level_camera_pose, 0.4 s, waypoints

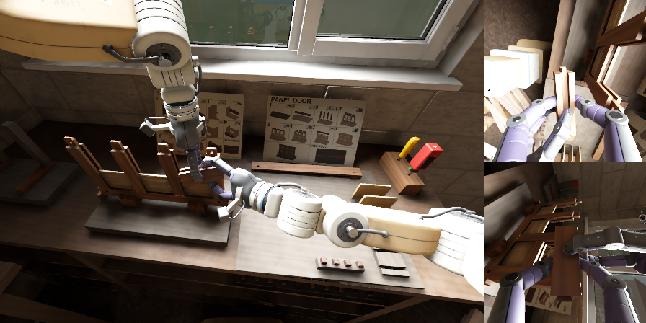R -84 374 320, -78 24 58, -12 -96 25, 24, tips 0 -20 145, 0 20 145. L -104 362 323, 4 100 -7, -16 7 98, 20, tips 0 18 145, 0 -18 146. Base. Head 0 46. Camera 715, 0 72 69, 100 0 0
R479594330422524558488404525024t500500500i500500500 L474591331504600493484507598020t500500500i500500500 B500500500 E500500

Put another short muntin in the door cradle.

R479594330422525558489404525009t500530484i500457474 L474591331504600494484507598005t500469482i500544472
